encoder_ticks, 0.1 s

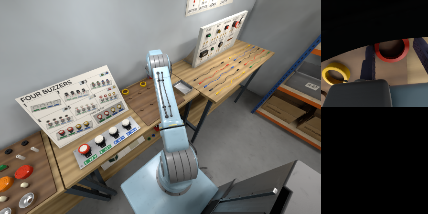R joints 29 64 -3 57 5 51 -55, 710 -343 825, 34 0 -94, 0 -100 0, 57. Torso joints 484. Base. Camera -1 135 1467, 49 -41 -77, -65 -76 0
2380,2775,2014,2698,2106,2623,1424,57,484,0,0,2048

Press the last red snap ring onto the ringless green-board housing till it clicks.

2381,2778,2014,2693,2105,2626,1422,57,484,0,0,2048
